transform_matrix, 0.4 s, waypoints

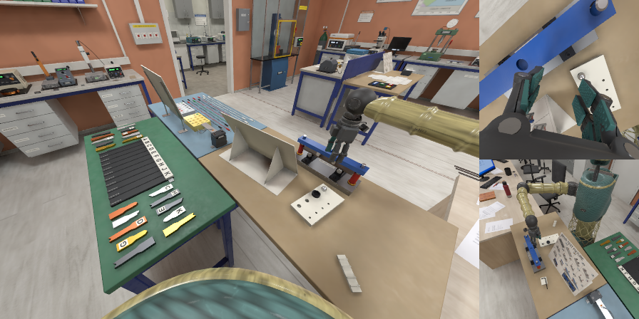R 777 -189 174, 1 0 -100, -99 -11 -1, 60. Base. Camera 131 27 612, 72 24 -65, 32 -95 0
matrix: 0.114 -0.993 0.010 0.777 -0.993 -0.114 -0.003 -0.189 0.004 -0.009 -1.000 0.174; gripper: 0.060
base: 0.000 0.000 0.000

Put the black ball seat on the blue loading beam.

matrix: 0.618 -0.786 0.000 0.718 -0.786 -0.618 -0.001 -0.186 0.000 0.001 -1.000 0.112
